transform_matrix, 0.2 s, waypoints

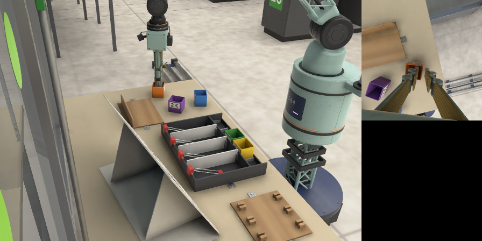R 735 -215 60, 0 0 -100, -39 -92 0, 24. Camera 1158 1164 754, -30 -79 -53, -94 35 1
matrix: 0.920 -0.392 -0.002 0.735 -0.392 -0.920 -0.002 -0.215 -0.002 0.002 -1.000 0.060; gripper: 0.024

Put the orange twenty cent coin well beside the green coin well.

matrix: 0.920 -0.392 -0.002 0.736 -0.392 -0.920 -0.002 -0.215 -0.002 0.002 -1.000 0.060; gripper: 0.000
